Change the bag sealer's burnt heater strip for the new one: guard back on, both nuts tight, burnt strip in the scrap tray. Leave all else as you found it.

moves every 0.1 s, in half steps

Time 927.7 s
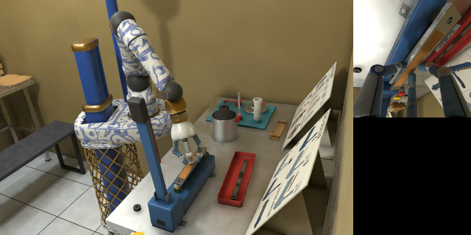C527 R496656473518595474587473460023t500478646i515516646m487507643e445544537

R494500502
R496500501
hold
hold
R498500501
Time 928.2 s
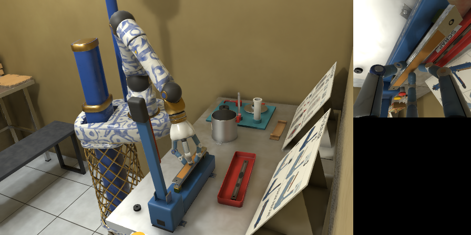C527 R495656473518595474587473460023t500478646i514516646m487507643e444544537

R500502500
R500502500502498499500
R500504500504498499500
hold
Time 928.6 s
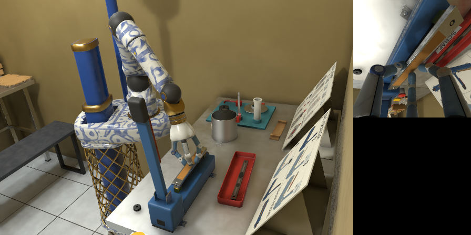C527 R495657473518595476588473460022t500478646i514516646m487507643e444544536

R500502500502500499500
R498502501502500499500
hold
hold
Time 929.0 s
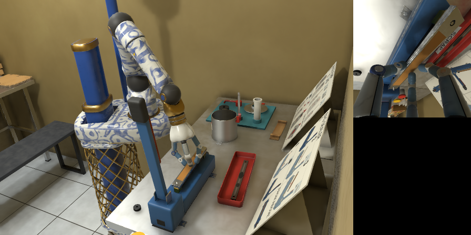C527 R495657473519595476587473460022t500478646i514516646m487507643e443545535

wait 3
R500500500
R500504500498500501500
R500506500496500501500
R501508502496500501500t500504499i500492498m498502501
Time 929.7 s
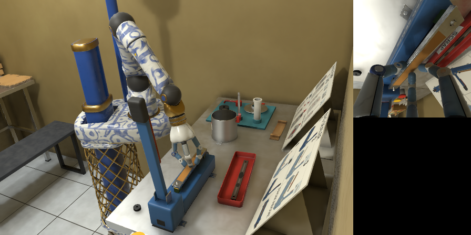C527 R495658473519595475587472460022t500478646i514516646m487507643e444545535

R501506502497498503500
R500506500
R500504500
R500500500
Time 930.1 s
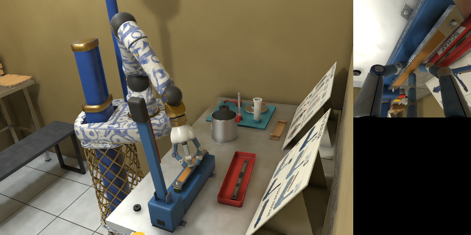C527 R495659473518595474588473461025t500478646i515516646m485509644e445545535

hold
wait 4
Ri498494498
R500498500500500500500t500502499i501494499m498501501
Rt500494500i508498500m491505502
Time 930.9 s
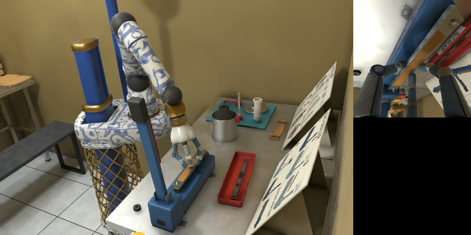C527 R495659473518595474588473460026t500477646i515516646m484509644e445545535

Rt500487501i515502501m484509503
Rt500486500i516505501m484509502
Rt500490500i516505501
Ri513503501
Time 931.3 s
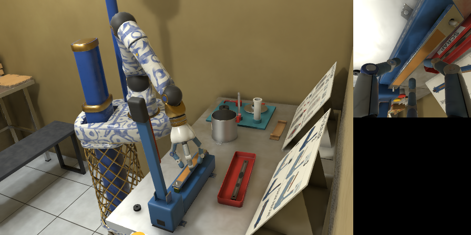C527 R495659473518595474588473461058t500463646i532520646m468519647e445545535

Ri505500500
Ri500499500
Ri497499500
hold
R500494500
R500474503
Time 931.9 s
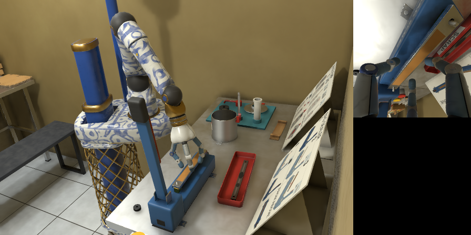C527 R496659473518595474588473461060t500462646i533520647m467519647e445545536

R500452510t500502500i498498500m502499500
R506442539497500500500t500503499i496497499m504497499
R514444571496498498500t500502500i498499500m502499500
R518452594496496498500t500501500i498499500m502499500
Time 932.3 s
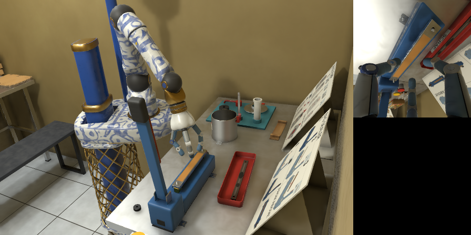C527 R497648481518594472588471462054t500465646i530518646m470518646e444538547

R518460604496494498500t500504500i494497499m505497499
R521474607497486503500t500504500i496498500m504498500
R526492608502476509500t500504500i496498500m504498500
R532524595507460518500t500501500i500499500m500499500
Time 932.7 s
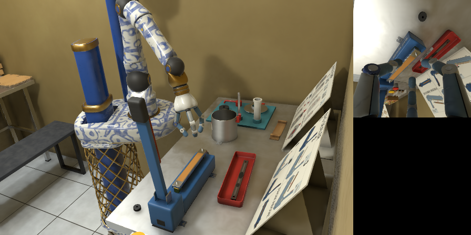C527 R501642503519594471592472471046t500468646i526516646m474516646e447531567

R533552581510446525500t500504500i495497499m505497499
R533574559516438529500t500499500i500499500m500500501e512528402
R532582539518436529500t500503499i496498499m504498499e521544374
R528582521517440524500t500501501i501501501m499500501e528554376
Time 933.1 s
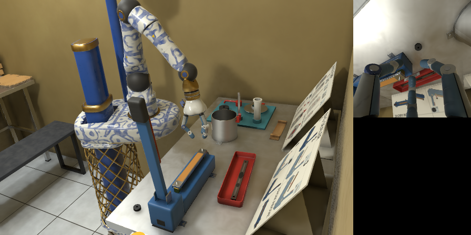C527 R507656516509599487599492510042t500470646i524514646m475514646e450536552

R523574515517446520500t500503500i497499500m503498499
R516558510514458514500t500505499i493496498m507496498
R511542507512470508500t500499500i501501500m499501500
R505522503505484503500i503502501m497502501
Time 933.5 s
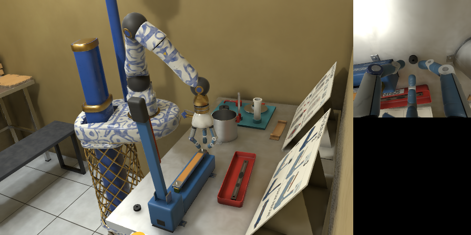C527 R511668519501600498592500539033t500474646i520512645m479512645e456547534

Rt500497501
hold
hold
R500500500
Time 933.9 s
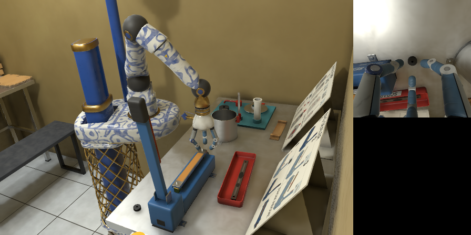C527 R511670519500600499590500543041t500471647i525514647m475514646e456548533

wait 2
R500514500
R503530500
R503536500
R500534500t500503500i498498500m502499500
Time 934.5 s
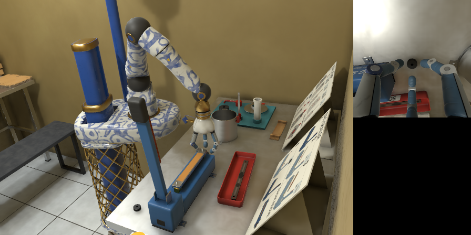C527 R511675519500600500590500543041t500471647i525515647m475514646e459550531

R499526498500500500500t500508500i493496500m507496500
R500520500i495497500m505497500
R500510500t500504499i494497498m506497498
Rt500501500i498499500m501499500
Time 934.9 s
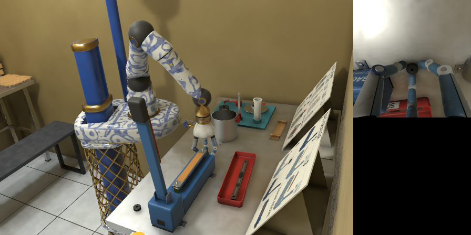C527 R511679519500600500590500543029t500478647i520511647m480511646e461552529

Rt500504500i496498500m503498500
R500500500m502499501
Rt500504500i497498500m503498500
Rt500502499i497498499m503498499
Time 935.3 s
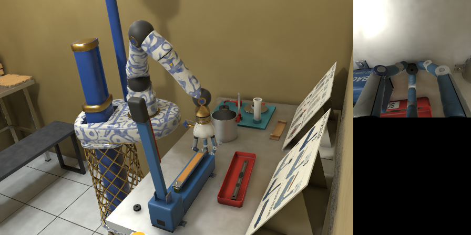C527 R511679519500600500590500543024t500481647i517510647m482510647e461552529

Rt500507496i491494495m509495495
Rt500512494i485491491m515491492
Rt500512494i484491491m515491491
Rm514491492
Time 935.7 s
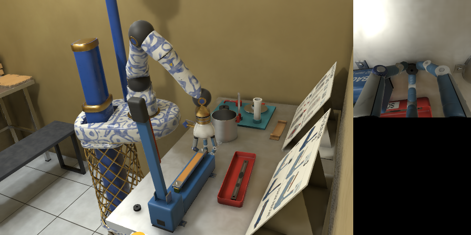C527 R511679519500600500590500543021t500482646i516509646m484509645e461552529

hold
Rm514492493
hold
R500496500t500508497i489494495m510494496
R500476500500498500500t500507497i490494495m509494496
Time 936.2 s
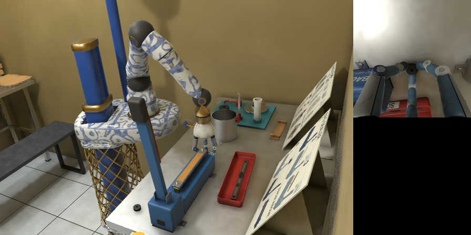C527 R511679519500600500590500543021t500482646i516509646m484510646e461552529

R500450500499494498500
R497426500491480495500m510494495
R496410498482464491500t500509496i488493494m512493494
R495402494475450489500t500510495i487493493m513493493e441442579
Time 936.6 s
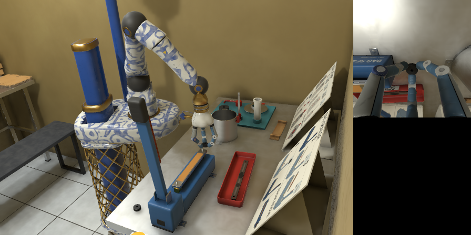C527 R511665519505600493583500555021t500481646i516509646m483509646e454543539

R494402489474438490500t500512495i485492492m515492492
R494416474479424499500
R491436458485410513500t500511495m514491492
R491462442495408519500
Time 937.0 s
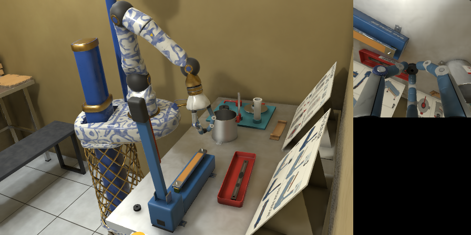C527 R510647513512598483543510590021t500482646i516509646m484510646e442537549

R492484437503412523500
R492500434511418522500e468570392
R493510438514426520500
R492514449514440517500
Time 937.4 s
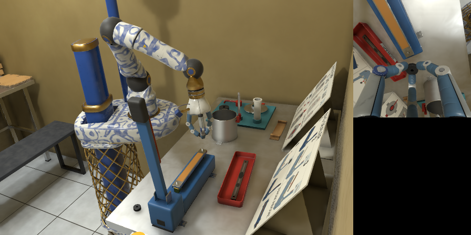C527 R508645502506600493490508599021t500482646i516509646m484509646e435550529

R496512464510456512500
R498506481505476506500
hold
R500500500t500509496i487493494m512493494
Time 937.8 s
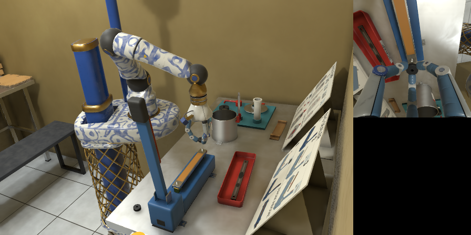C527 R507647496500600500463500593021t500482646i516509646m484509646e436556523

Rt500507497i490494495m509494495
hold
hold
R500512500
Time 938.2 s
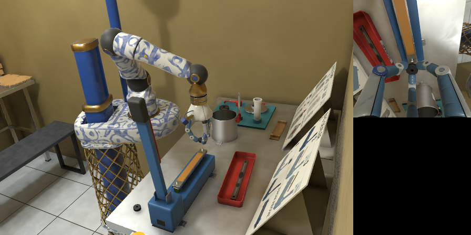C527 R507648496500600500464500593021t500481646i516509646m484509646e436556523

R500524500
R500528500
R500520500
R499510498
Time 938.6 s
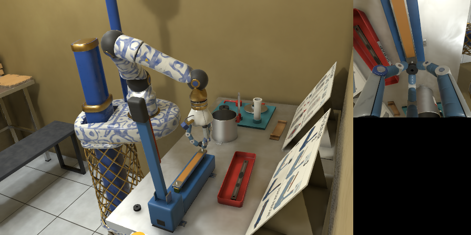C527 R507653496500600500464500593021t500481646i516509646m484509646e437557521

hold
R500500500
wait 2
R500502500
R500506500
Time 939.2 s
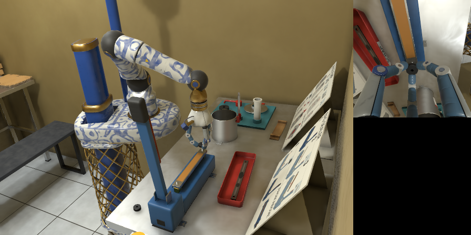C527 R507653496500600500464500593021t500481646i516509646m484509646e437558521

R500508500
R500508500
R500508500
R500508500
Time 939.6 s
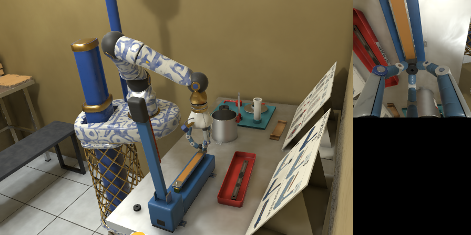C527 R507655496500600500464500593021t500481646i516509646m484509646e437558520

R500508500
R500508500
R500508500
R500506500
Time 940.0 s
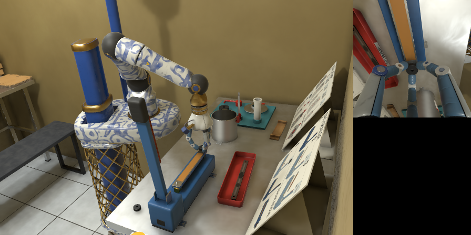C527 R507656496500600500464500593021t500481646i516509646m483509646e438559519

R500504500t500508497i489494495m510494495
R500500500t500510495i487493493m513492493
hold
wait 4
R500500500500542500500t500507497i490495495m509494495
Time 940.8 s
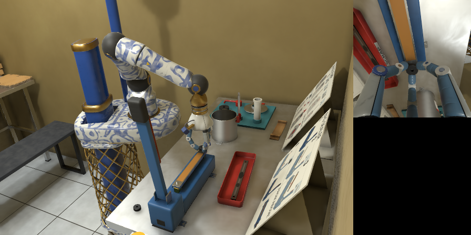C527 R507657496500600500466500594021t500482646i516509646m484509645e438559519

R500500500500586500500
R500500500500606500500t500508497i489494495m510494495
R500500500500608500500t500510496i487493494m512492494
R500500500500610500500t500511496i486493493m513492494e523478522
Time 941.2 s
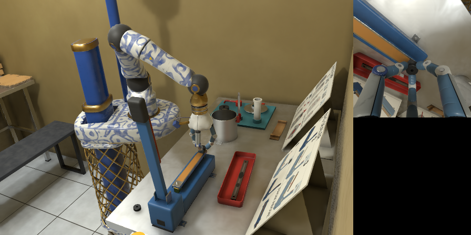C527 R507657496500600500541500591021t500482646i516509646m484510645e443553525

R500500500500608500500t500512495i485492492m514491493
R500500500502608499500
R500500500502608499500
R500500500500608500500
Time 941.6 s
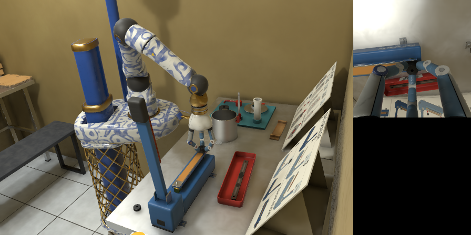C527 R507657496500600501593500535021t500482646i516509646m484510645e448549529

R500500500500608500500e523486522
R500500500500608500500
R500500500500608500500
R500500500500608500500
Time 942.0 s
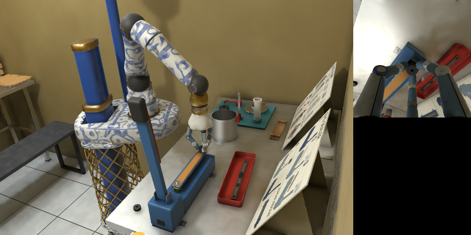C527 R507657496500600500591500459021t500482646i516509646m484510645e454546534

R500500500499608498500
R500500500499608498500i484493492m513490493e517492517
R500500500502608499500
R499500498502608499500
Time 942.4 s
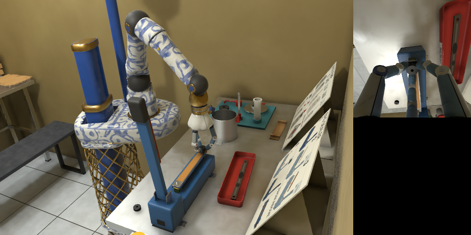C527 R507657496500600501535500406021t500482646i516509646m484509646e458545538

R500500500500608500500
R500500500500608500500
R500500500500608500500
R500500500499608498500
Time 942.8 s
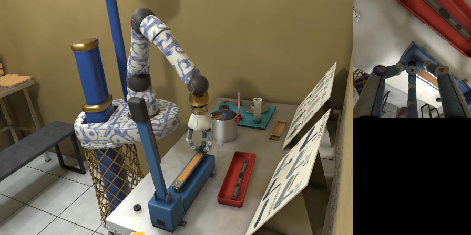C527 R507657496500600500459500409021t500482646i516509646m484509646e463544542

R500500500499608498500e513496513
R500500500500608500500
R500500500500608500500
R500500500500608500500
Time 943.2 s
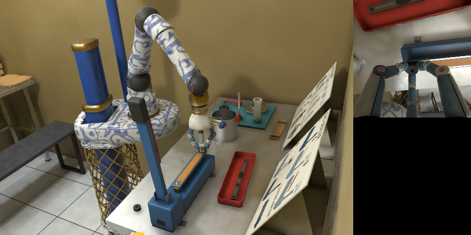C527 R507657496500600500406500465021t500482646i516509646m484509646e467543545

R498500501500608500500
R500500500500608500500
R500500500500606500500t500509496i488495495m510493495
R500500500500592500500t500503499i496498499m504497499e512500508
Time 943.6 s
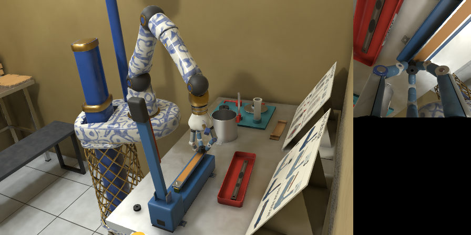C527 R507657496500600500405500532021t500482646i516509646m484509646e471543548

R500500500500564500500t500499500i501500500m499500500
R498500501500498500500t500498500i501500500m499500500
R500500500500432500500i501501499m498500499
R500500500500398500500t500498500i501501500m498501500
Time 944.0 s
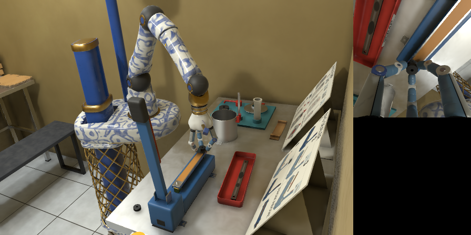C527 R507657496500600500404500527026t500479646i518511646m481510646e471543548

R500500500500390500500t500497500i502501500m497502500
R500500500498390501500i502501500m498502500
R500498500498392501500m499501500e476500483
R500498500500392500500t500499500i502501500m499501500
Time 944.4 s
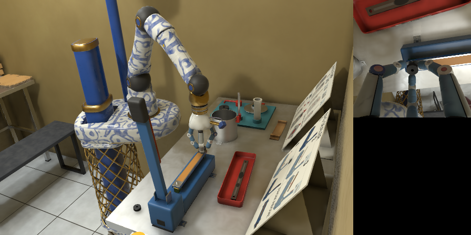C527 R507657496499600499413499450031t500476646i520511646m480512646e467543545

R499500498500392500500t500499500
R500500500500392500500
R501500502500392500500
R500498500500392500500
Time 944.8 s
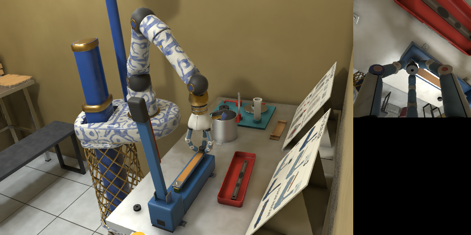C527 R507657496500600500474500403033t500475647i521512646m479512646e463543542

R500498500500392500500e476506481
R500500500500392500500
R499500498500392500500i501500500
R500500500500390503500
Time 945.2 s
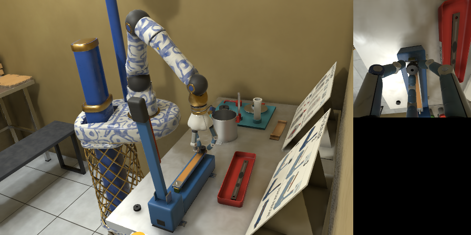C527 R507657496501600500541500409033t500475647i521512646m479512646e458544539

R500500500498390501500e478510479
R500500500500392500500
R499500498500394500500
R500498500500392500500
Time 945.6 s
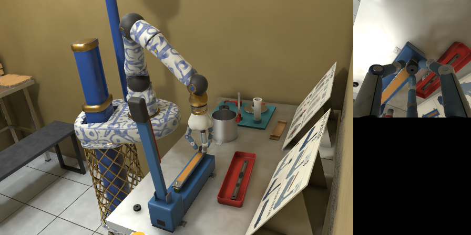C527 R507657496500600500597500475033t500475647i522512646m479512646e454546535

R500500500500392503500e474514475
R500500500500392503500
R500500500500392500500
R500500500500392500500
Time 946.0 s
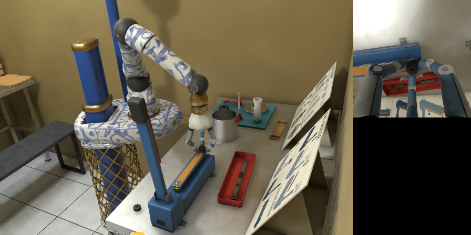C527 R507657496500600500591500542033t500475647i522512646m479512646e448549530

R500500500500392500500
R500500500500392500500e471524474
R498500501500392500500
R498500501498392501500
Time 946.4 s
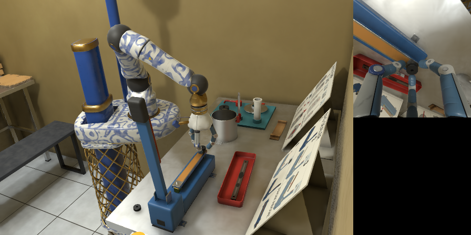C527 R507656496500600500524500597033t500475647i522512646m479512646e443554525

R500500500498394501500t500503500i498499500m501499500e476526473
R500500500500410500500t500505500i496498500m503498500
R499500498500430500500
R500500500500460500500t500504500i496498500m503498500
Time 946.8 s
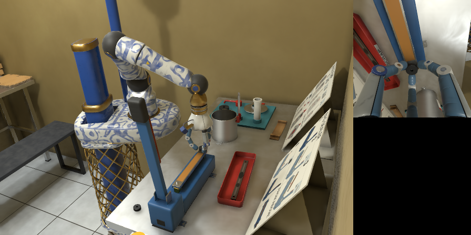C527 R507656496500600500465500594026t500480647i519510646m481511646e438558520

R501500502500486500500i496498500m503498500
R500500500500498500500t500502499i497499499m502499499
Rt500506497i494497497m506497497
R500500500500508500500t500509496i490495495m510495495
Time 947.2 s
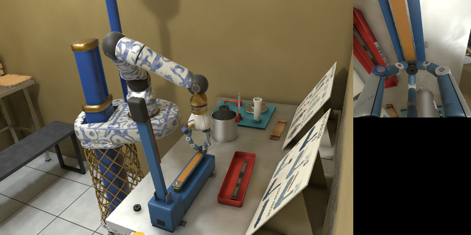C527 R507657496500600500463500593022t500481646i516509646m482510646e438559520

R501500502500544500500m510494495
R501500502500584500500i491495495
R501498502500604500500m510493495e523474522
R500498500500608500500t500510495i489494494m511493494
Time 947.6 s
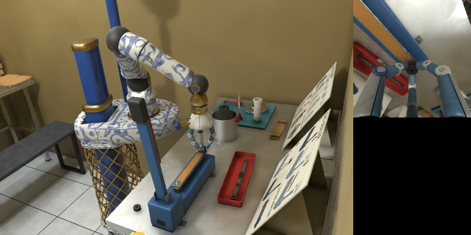C527 R507657496500600500521500598021t500482646i516509645m483510645e442555523

R500500500502610499500t500511495i487493493m512492494
R500498500500610500500i486493493m513491493
R500498500500608500500t500511495e525480524
R500498500500608500500
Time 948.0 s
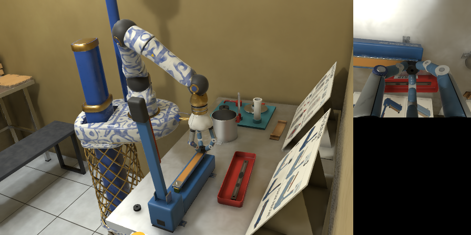C527 R507657496500600500579500561021t500482646i516508645m484510645e447550528

R500498500499608498500
R500498500500608500500
R500498500502608499500e521488519
R502498499502608499500
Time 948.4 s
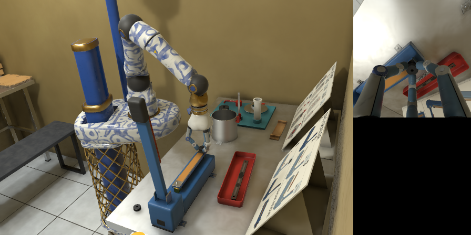C527 R507657496500600501599500488021t500482646i516509645m484510645e452547533

R500498500500608500500
R500498500500608500500
R500498500499608498500
R500498500499610498500i486494493m512490493e517494517
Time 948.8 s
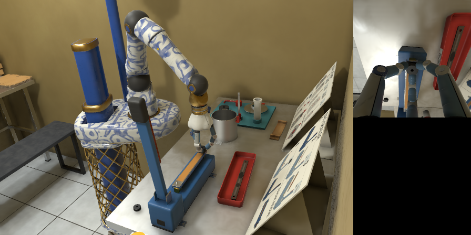C527 R507657496500600500553500415021t500482646i516508646m484510645e458545538

R499498498500610500500
R499498498502608499500
R500498500500606500500
R500498500500608500500
